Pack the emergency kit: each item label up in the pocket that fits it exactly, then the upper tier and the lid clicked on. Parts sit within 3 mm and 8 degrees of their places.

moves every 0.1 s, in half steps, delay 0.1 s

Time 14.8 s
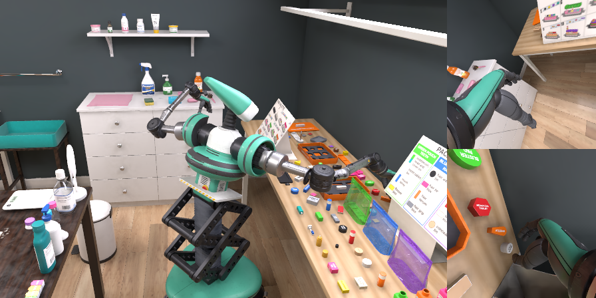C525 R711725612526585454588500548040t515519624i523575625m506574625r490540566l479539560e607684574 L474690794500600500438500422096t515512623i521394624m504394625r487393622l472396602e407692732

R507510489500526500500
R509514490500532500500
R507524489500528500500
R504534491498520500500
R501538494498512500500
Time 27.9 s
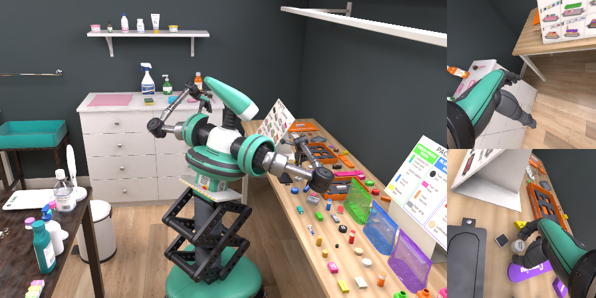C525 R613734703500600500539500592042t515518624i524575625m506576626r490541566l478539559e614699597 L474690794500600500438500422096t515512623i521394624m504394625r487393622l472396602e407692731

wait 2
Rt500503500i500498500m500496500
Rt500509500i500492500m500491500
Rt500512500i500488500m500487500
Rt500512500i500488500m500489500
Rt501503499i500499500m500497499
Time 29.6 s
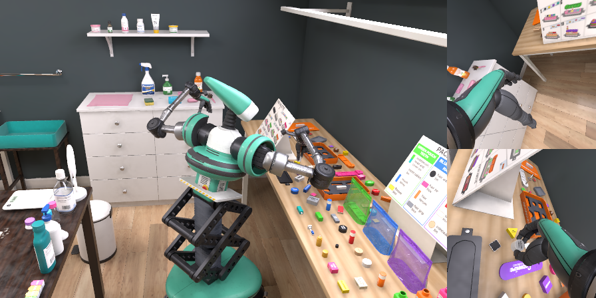C525 R614718704500600500540500592022t515529624i523566625m506565625r490540560l479540554e616696599 L474690794500600500438500422096t515512623i521394624m504394625r487393622l472396602e407692731

R515392549499518504500
R515404549498520501500m500494498r500501498l500501498
R513424542498518501500
R511440533500516502500
R508458525500510502500
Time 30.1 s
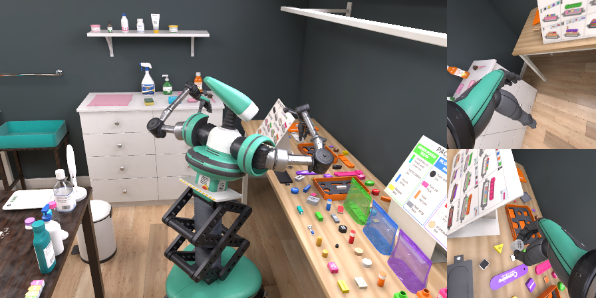C525 R617694715497600499553502585022t515529624i523566625m506564625r490542557l478542551e619687619 L474690794500600500438500422096t515512623i521394624m504394625r487393622l472396602e407691731

R506472516500506500500
R502486509500504500500
Rt500511497i499493498m500495498r500501499
hold
hold
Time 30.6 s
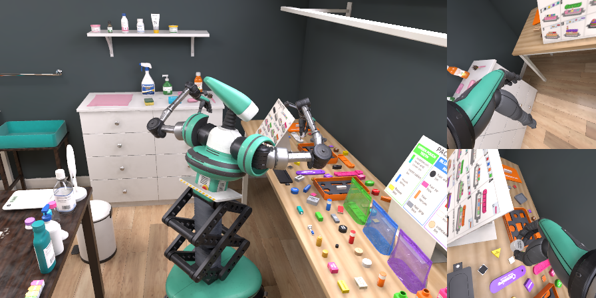C525 R618689718496600499557503582022t515529624i523566625m506564625r490542556l478542551e618683626 L474690794500600500438500422096t515512623i521394624m504394625r487393622l472396602e407691731

Rm500495499 B501501500
B505502499
B511505497
B517508496
R503502503500500500500 L503502505500500502500 B522511495
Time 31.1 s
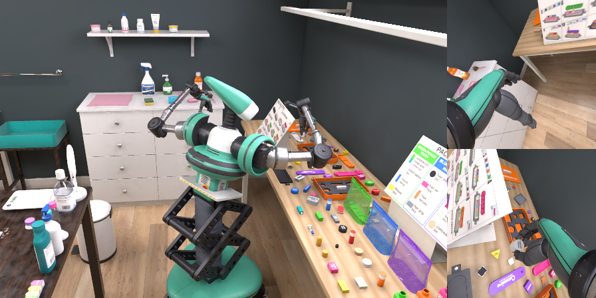C525 R619689720496600499558503582022t514528624i523566625m506564626r490543556l478542551e619683627 L475690797501600500437500422096t515512623i521394624m504394625r487393622l472396602e408691734

B527513494
B532515493
L500500500 B536517492
B539519491
B542520490
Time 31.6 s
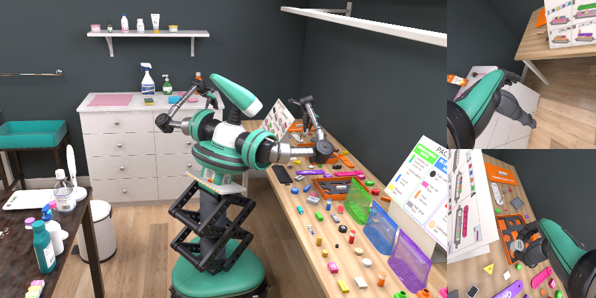C525 R627689733496600500560502580022t514528624i523566625m506564626r490543556l478542551e624683639 L485690813500600500436500424096t515512623i521394624m504394625r487393622l472396602e416691750

B543521490
B543521490
R500500500 B543521490
B542520491
B540519491
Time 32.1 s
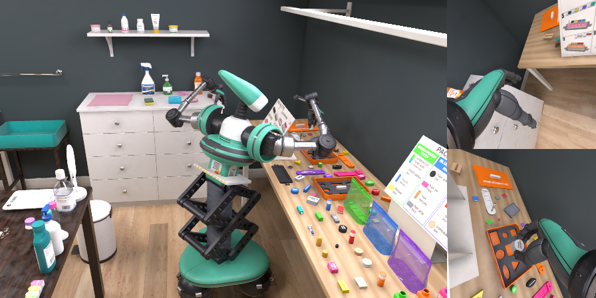C525 R639689751496600500562503578022t514528624i523566625m506564626r490543556l478542551e632683656 L500690836500600500433500426096t515512623i521394624m504394625r487393622l472396602e428691775

B537517492
B534516492
B529514494
B524512494
B519509496
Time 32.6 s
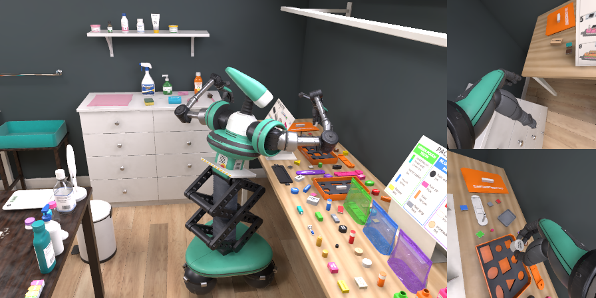C525 R649689765496600499564503576022t514528624i523566625m506564626r490543556l478542551e640683671 L512691854500600500431499428096t515512623i521394624m504394625r487393622l472396602e439691796

B513506497
B507503499
hold
hold
hold
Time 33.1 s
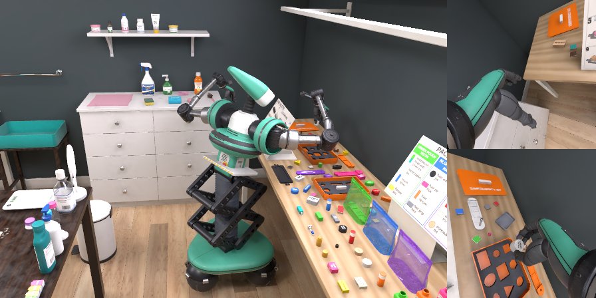C525 R651689768496600500565503576022t514528624i523566625m506564626r490543556l478542551e643683676 L515690858500600500430500428096t515512623i521394624m504394625r487393622l472396602e443691802

hold
R500504500
R498518500
R499540498
R497570497
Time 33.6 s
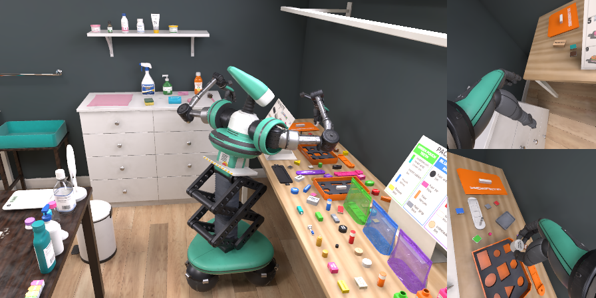C525 R651692768496600500565503576022t514528624i523566625m506564626r490543556l478542551e643684676 L515690858500600500430500428096t515512623i521394624m504394625r487393622l472396602e443691802

R497592497
R494602499500498500500
R496598499
R496584499
R499568498e494520482
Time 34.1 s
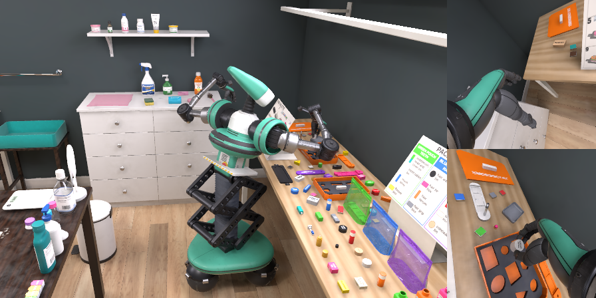C525 R650715768496600499564503577022t514528624i523566625m506564626r490543556l478542551e641694669 L515690858500600500430500428096t515512623i521394624m504394625r487393622l472396602e443691802

R500546498
R500532498
R500514500
hold
R498500500
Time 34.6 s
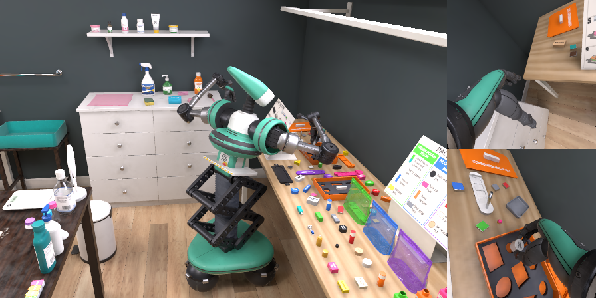C525 R650724768496600500564503576022t514528624i523566625m506564626r490543556l478542551e640698666 L515690858500600500430500428096t515512623i521394624m504394625r487393622l472396602e443691802

hold
hold
R502506500
R501512502
R501520502499500498500
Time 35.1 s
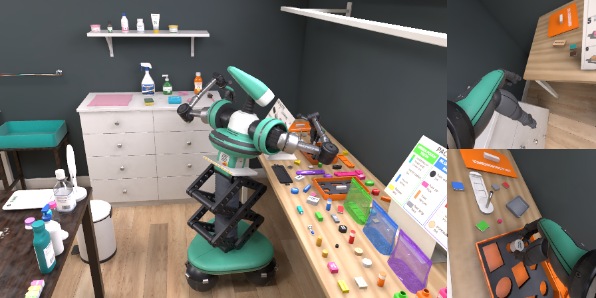C525 R650725768497600500564503576022t514528624i523566625m506564626r490543556l478542551e640698666 L515690858500600500430500428096t515512623i521394624m504394625r487393622l472396602e443691802

R501522502
R502522500500500498500
R500520500
R500518500
R500516500
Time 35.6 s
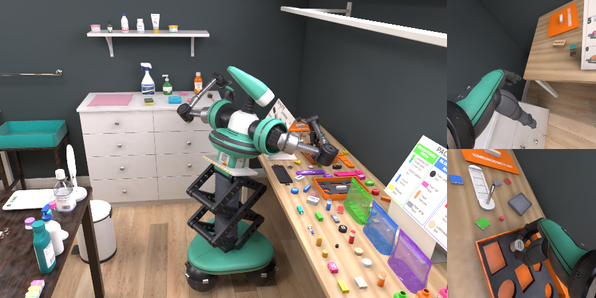C525 R651730768498600499564502577022t514528624i523566625m506564626r490543556l478542551e640700666 L515690858500600500430500428096t515512623i521394624m504394625r487393622l472396602e443691802

R502510500
R502506499500500498500
R500506500501500494500
R496508499500500492500
R496506499499500494500
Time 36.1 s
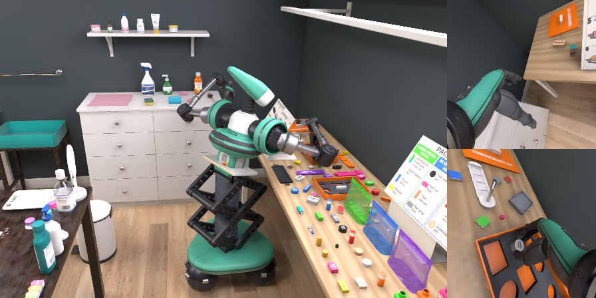C525 R651733768500600500564500577022t514528624i523566625m506564626r490543556l478542551e639701665 L515690858500600500430500428096t515512623i521394624m504394625r487393622l472396602e443691802

hold
R500500500
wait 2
Rt500506499i500497500m500497499
Rt500501500i500499500m500499500
Rt500499500i500501500m500501500
